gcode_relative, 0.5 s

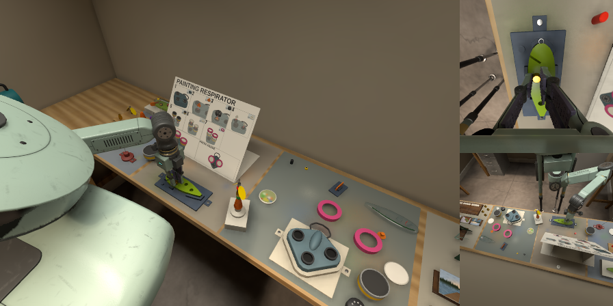R 554 93 884, 1 0 -100, 97 -26 1, 14. Base. Camera 77 -315 1568, 68 27 -68, 38 -93 1

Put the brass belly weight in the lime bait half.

G91 G1 X0.6 Y0.0 Z-0.9 A0.0 B0.0 C0.0 S28.7
